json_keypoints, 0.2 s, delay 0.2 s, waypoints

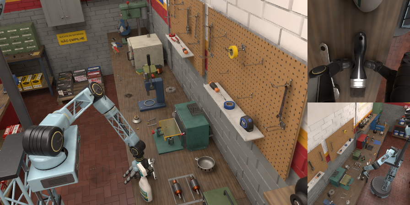R 481 316 3, -1 0 -100, -100 1 1, 27, tips 0 -27 157, 30 124 158, 0 24 160, -30 125 157. Camera 439 -1030 1476, 11 83 -54, 98 -20 -10
{"arm": {"points": [481.6, 316.1, 123.1, 504.4, 315.6, 2.9, 457.3, 316.0, 3.2], "thumb": [0.0, -26.8, 157.4], "index": [30.3, 123.9, 157.7], "middle": [0.0, 23.6, 159.6], "ring": [-30.3, 124.7, 157.1]}}

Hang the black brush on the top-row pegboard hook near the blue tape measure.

{"arm": {"points": [480.3, 317.2, 121.9, 497.7, 316.0, 1.8, 461.3, 316.2, 2.0], "thumb": [0.0, -22.5, 157.4], "index": [30.3, 124.4, 157.1], "middle": [0.0, 16.9, 159.7], "ring": [-30.3, 125.2, 156.8]}}
